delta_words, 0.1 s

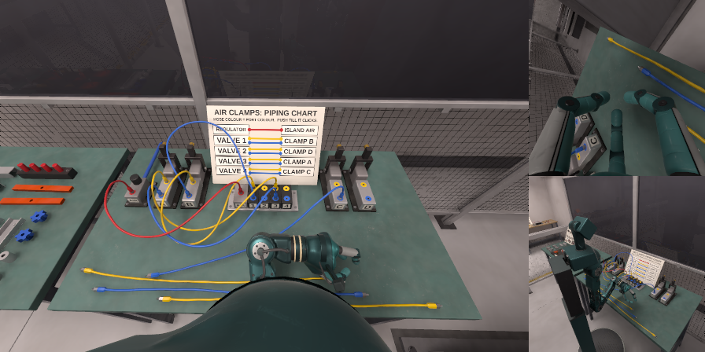R 219 577 175, 78 62 -2, -62 78 2, 25, tips 0 -21 152, 18 11 152, -18 10 152. Base. Head 13 51. Camera 690, 0 78 63, 100 0 0

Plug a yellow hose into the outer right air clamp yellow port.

R left 32 down 34 away 2 tipaway 0t500500499i500500500m501500499 E500500
